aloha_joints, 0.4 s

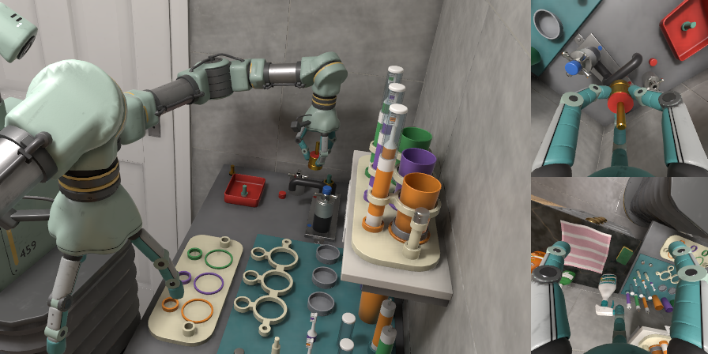R joints 122 38 -78 111 -106 139 119, 360 -162 396, 0 0 -100, 0 100 0, 142, tips 0 -82 147, 71 41 147, -71 41 147. L joints 92 80 -81 73 -137 125 130, 403 641 179, 1 0 -100, -100 -2 -1, 27, tips 0 22 146, 18 -11 146, -19 -10 146. Torso joints 407. Base. Camera 669 -507 841, -28 80 -53, 93 37 7
[1.609, 1.402, -1.414, 1.274, -2.390, 2.178, 2.269, 0.19, 0.000, 0.022, 0.146, 0.018, -0.011, 0.146, -0.019, -0.010, 0.146, 2.136, 0.659, -1.361, 1.933, -1.849, 2.420, 2.079, 1.00, 0.000, -0.082, 0.147, 0.071, 0.041, 0.147, -0.071, 0.041, 0.147, 0.407, 0.000, 0.000, 0.000]

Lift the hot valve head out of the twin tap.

[1.398, 1.518, -1.420, 1.680, -2.182, 1.874, 2.620, 0.08, 0.000, 0.002, 0.136, -0.005, 0.006, 0.131, 0.005, 0.006, 0.131, 2.135, 0.658, -1.363, 1.931, -1.850, 2.420, 2.078, 1.00, 0.000, -0.082, 0.147, 0.071, 0.041, 0.147, -0.071, 0.041, 0.147, 0.407, 0.000, 0.000, 0.000]
